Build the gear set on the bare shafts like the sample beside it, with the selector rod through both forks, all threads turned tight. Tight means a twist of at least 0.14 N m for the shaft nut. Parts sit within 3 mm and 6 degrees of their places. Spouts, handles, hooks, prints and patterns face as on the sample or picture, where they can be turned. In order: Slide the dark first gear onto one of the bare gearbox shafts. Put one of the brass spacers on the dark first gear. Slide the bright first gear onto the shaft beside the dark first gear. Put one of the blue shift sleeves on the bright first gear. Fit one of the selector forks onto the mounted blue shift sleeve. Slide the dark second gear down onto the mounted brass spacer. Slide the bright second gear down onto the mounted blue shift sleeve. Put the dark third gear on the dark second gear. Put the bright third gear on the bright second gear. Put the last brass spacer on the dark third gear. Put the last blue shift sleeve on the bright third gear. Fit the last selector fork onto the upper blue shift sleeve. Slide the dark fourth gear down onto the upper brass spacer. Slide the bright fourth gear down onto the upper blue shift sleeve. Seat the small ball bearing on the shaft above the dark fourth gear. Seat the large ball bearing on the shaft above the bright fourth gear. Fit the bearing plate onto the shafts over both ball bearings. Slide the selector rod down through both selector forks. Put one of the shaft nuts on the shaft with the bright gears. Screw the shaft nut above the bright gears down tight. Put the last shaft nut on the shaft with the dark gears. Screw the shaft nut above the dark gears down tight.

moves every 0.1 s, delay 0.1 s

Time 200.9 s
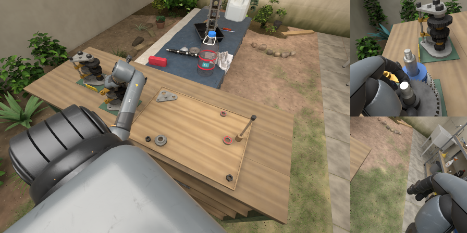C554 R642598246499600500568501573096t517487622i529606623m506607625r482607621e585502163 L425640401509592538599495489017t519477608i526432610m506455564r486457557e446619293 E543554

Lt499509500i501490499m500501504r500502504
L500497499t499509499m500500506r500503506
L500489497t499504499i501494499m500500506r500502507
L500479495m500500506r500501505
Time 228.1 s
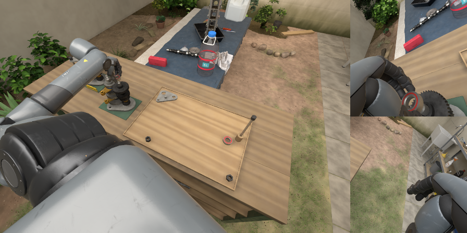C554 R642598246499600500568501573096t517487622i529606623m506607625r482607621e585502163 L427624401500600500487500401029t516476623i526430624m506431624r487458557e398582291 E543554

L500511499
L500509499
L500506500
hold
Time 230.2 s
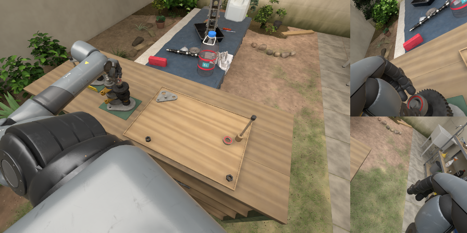C554 R642598246499600500568501573096t517487622i529606623m506607625r482607621e585502163 L426625402500600500487500401021t517472624i525434625m506435625r487460567e398582291 E543554

Lt503472489i499514495m500514494r500500497
Lt500495499i500503499m500503499r500500499
L500499500t501489496i499506498m500505498r500500498
L500500501t499514505i501493503m500492504r500500502
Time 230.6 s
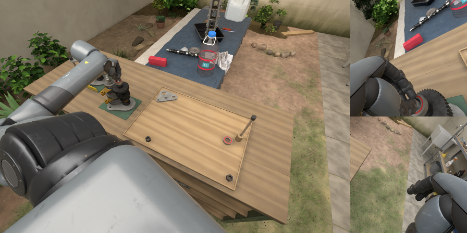C554 R642598246499600500568501573096t517487622i529606623m506607625r482607621e585502163 L426625402500600500487500401000t518458620i524443622m506443622r487460565e398582291 E543554

L500502501t499512503
L500504500t499512503
L500504499
hold
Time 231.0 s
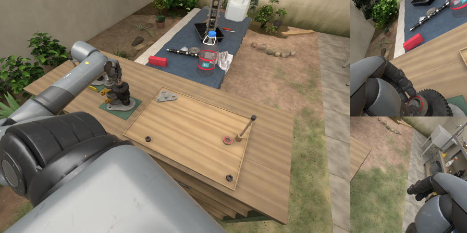C554 R642598246499600499568501573096t517487622i529606623m506607625r482607621e585502163 L426626402500600500487500401015t517469623i525437625m506437625r487460567e398582291 E543554

hold
hold
hold
L500504500i500501500
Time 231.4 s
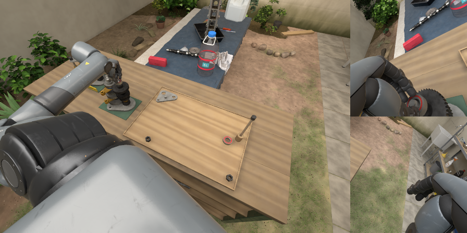C554 R642598246499600500568501573096t517487622i529606623m506607625r482607621e585502163 L426626402500600500487500401016t517469623i525437625m506437625r487460567e398583291 E543554

L500508500
L500511500m500500499
L499515499
L499519500
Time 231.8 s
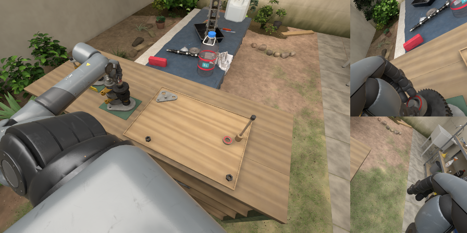C554 R642598246499600500568501573096t517487622i529606623m506607625r482607621e585502164 L427627403500600501487501401016t516469623i525437625m506437624r487460567e399583292 E543554

L499520500t501500501m500500501
L498522500
L498523500t502499501
L498523500
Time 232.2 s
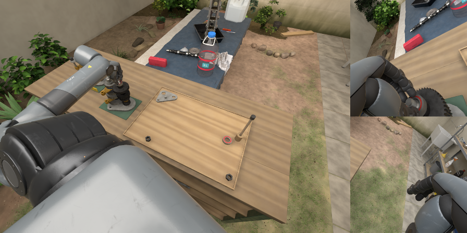C554 R642598246499600500568501573096t517487622i529606623m506607625r482607621e585502165 L426629403499600502487502401015t516470624i525438625m506438624r487460567e399584292 E543554

L498523500i500499499
L499522500t502499500m500499501
L499523499i500499500
L498524499t503499500i500499501m500498502
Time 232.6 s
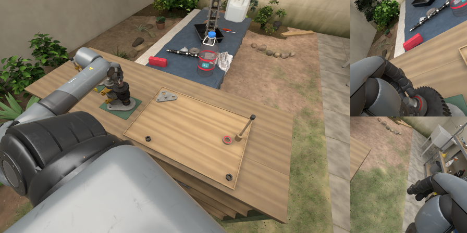C554 R642598246499600500568500573096t517487622i529606623m506607625r482607621e585502165 L426630404499600503487503401015t516470624i525438623m506438624r487460567e399585292 E543554

L498526499
Lt503498500i500499502
Li500498502m500497502
hold
L498526499m500496502
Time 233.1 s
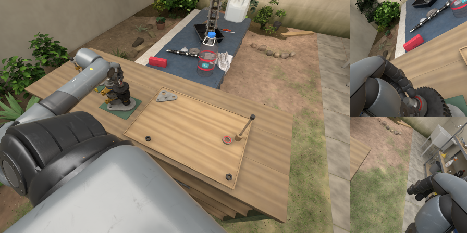C554 R642598246499600500568500573096t517487622i529606623m506607625r482607621e585502165 L426630404500600504487504401015t516470624i525439624m506439624r487460567e399585293 E543554

Lt504497499
Li500496501
Li500496502m500495503
hold
Li500496502
Lt503496500i500495502m500494503
Lm500494502
Li500494502m500493502
L499521500494500500500t503498500i501492502m500491502
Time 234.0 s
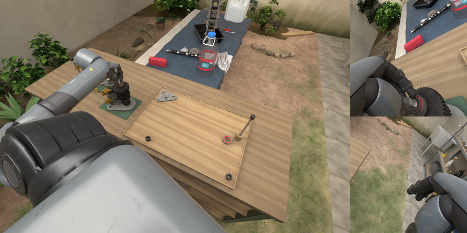C554 R642598246499600500568500573096t517487622i529606623m506607625r482607621e585502165 L426630404500600504487504401015t517470624i525438625m506438625r487460567e399586292 E543554

L499513501493500500500t503499500i501492502m500491502
L498502502493499500500t502503500i501489501m500489502
L498490502494499500500t499506500i501487501m500489502
L499481503t497506500m500491501
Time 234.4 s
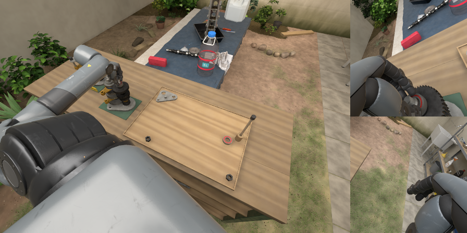C554 R642598245499600499568501573096t517487622i529606623m506607625r482607621e585501163 L426628402500600497487497401027t520471624i526428626m506427626r487460567e399583292 E543554

L499476501i500501499m500502499
L499481498i500505499m500506498
L499491498i500506499
R500501501 Lm500503499
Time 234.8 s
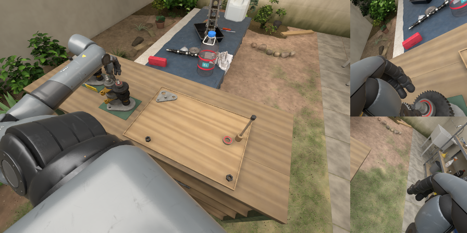C554 R642598246499600500568501573096t517487622i529606623m506607625r482607621e585501164 L426621402500600496487496401029t517475624i526429625m506429625r487460567e398581293 E543554

hold
Lm500501500
R500500499 L501500500
L503499499t500503500i500497500m500498500
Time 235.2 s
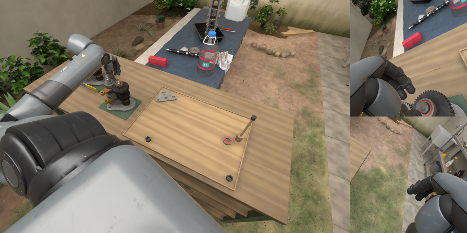C554 R642598246499600499568501573096t517487622i529606623m506607625r482607621e585502163 L426621402500600496487496401027t517475624i526431625m506431625r487460567e398581293 E543554

L512496498t500509500i501492500m500492500
L523495496t500514500i501487500m500486500
L536499493i501489500
L545503490501499500500
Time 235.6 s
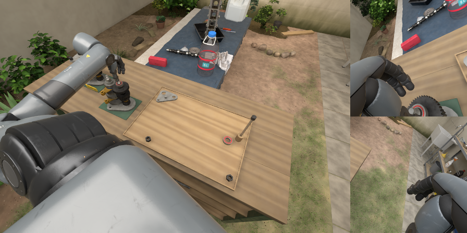C554 R642598246499600500568501573096t517487622i529606623m506607625r482607621e585502163 L433620401500600496487496401047t517485624i526421625m506421625r487460567e399581294 E543554

L550506487e505506505
L551508485501499500500
L550510484501499500500
L549511484501499500500
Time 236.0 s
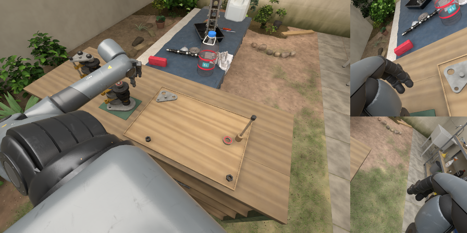C554 R642598246499600500568501573096t517487622i529606623m506607625r482607621e585502163 L455623395500600498489498401056t517489624i527417625m506417625r487460567e401584296 E543554

L549512484501499500500
L549512483
L549513482501499499500e515511514
L549513481
